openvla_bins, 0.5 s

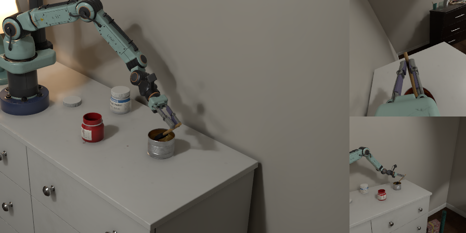R -4 17 1694, 52 67 -54, -83 24 -50, 8. Camera 936, 3 -88 -46

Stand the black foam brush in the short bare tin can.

123 142 141 128 128 128 0
